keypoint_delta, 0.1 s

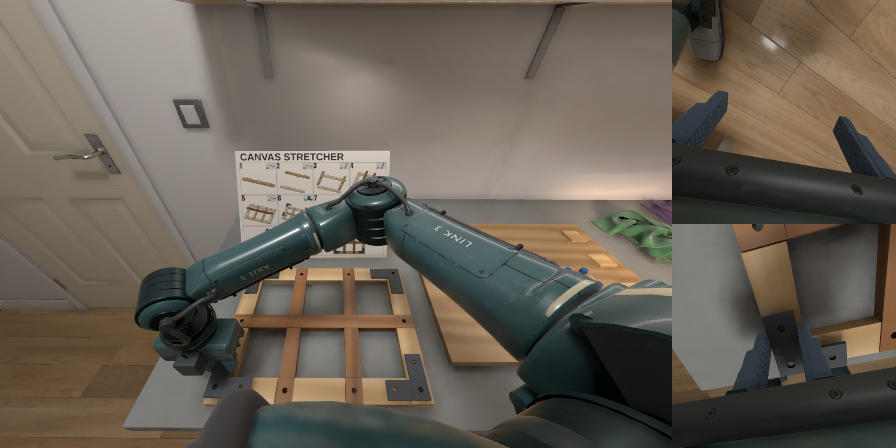R -210 469 170, 1 100 0, 100 -1 0, 29. L -344 941 -220, 0 100 1, -94 1 -35, 110. Base. Head -20 39. Camera 1343, 0 63 77, 100 0 0

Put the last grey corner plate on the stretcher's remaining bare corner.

R501504501528500501472500501 L500500500 B500500500 E501500
